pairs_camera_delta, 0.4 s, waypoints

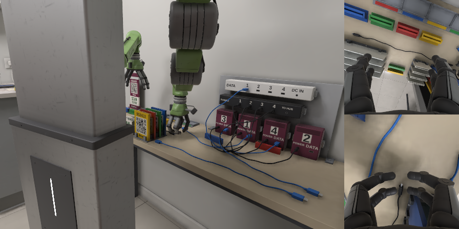R 31 89 1012, -4 96 27, -56 20 -80, 22, tips 18 -19 131, 18 19 130, -18 19 131, -18 -18 130. L -211 -164 1202, -2 96 28, 89 15 -44, 126, tips 18 74 147, 18 -74 147, -18 -74 147, -18 74 147. Base. Camera 367, 2 -97 -26

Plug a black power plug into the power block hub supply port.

R: position x=-8 y=+4 z=+9 rotation rx=-0.1 ry=+0.3 rz=+0.2 grip=-1 thumb thumb_x=+0 thumb_y=+1 thumb_z=+0 index index_x=+0 index_y=+0 index_z=+0 middle middle_x=+0 middle_y=+1 middle_z=+0 ring ring_x=+0 ring_y=+0 ring_z=+0 | L: position x=+1 y=+0 z=+0 rotation rx=+0.2 ry=+0.0 rz=+0.0 | base forward=+0 left=+0 turn_left=+0.0
